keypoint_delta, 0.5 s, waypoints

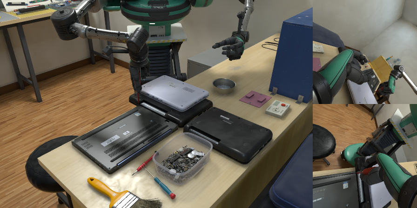R -81 487 938, 8 99 -14, -16 15 98, 9, tips 15 33 124, 24 58 125, 5 56 125, -10 43 56, -22 42 51. L 239 377 1041, -89 2 -46, -46 3 89, 42, tips 15 -18 124, 23 -75 126, 6 -75 125, -10 -40 66, -21 -39 60. Base. Camera 584, -1 51 86, 100 2 0

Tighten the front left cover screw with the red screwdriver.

R500505500497502510499499493t500517494i499493497m500494497r500500500l500500500 L500500500497501504501500496t500500500i500500500m500500500r500500500l500500500
